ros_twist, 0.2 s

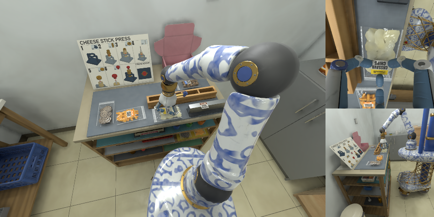R 413 145 849, -1 2 -100, -98 21 1, 36, tips 0 -26 133, 23 15 132, -21 12 131. Base. Camera 12 154 1438, 58 2 -82, 4 -100 0

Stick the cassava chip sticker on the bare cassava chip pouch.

twist: {linear: {x: 0.000, y: 0.005, z: -0.050}, angular: {x: 0.03, y: 0.00, z: 0.00}}
gripper: {position: 0.033}
thumb: {thumb_x: 0.000, thumb_y: 0.000, thumb_z: 0.000}
index: {index_x: 0.000, index_y: 0.000, index_z: 0.000}
middle: {middle_x: 0.000, middle_y: 0.000, middle_z: 0.000}
cmd_vel: {linear: {x: 0.000, y: 0.000}, angular: {z: 0.00}}
